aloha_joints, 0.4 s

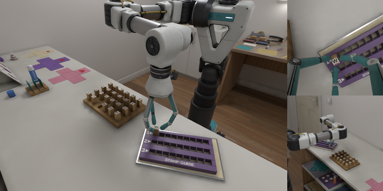R joints 99 24 -95 103 91 -86 24, 588 -1 63, 1 0 -100, 57 82 0, 26, tips 0 -19 200, 17 10 199, -17 10 200. Torso joints 277. Base. Camera 950 221 477, -66 -51 -56, -61 79 0
[1.721, 0.411, -1.657, 1.790, 1.587, -1.498, 0.411, 0.15, 0.000, -0.019, 0.200, 0.017, 0.010, 0.199, -0.017, 0.010, 0.200, 0.277, 0.000, 0.000, 0.000]

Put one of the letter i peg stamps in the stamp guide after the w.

[1.778, 0.593, -1.639, 1.995, 1.637, -1.535, 0.245, 0.16, 0.000, -0.020, 0.200, 0.017, 0.010, 0.199, -0.017, 0.010, 0.200, 0.277, 0.000, 0.000, 0.000]
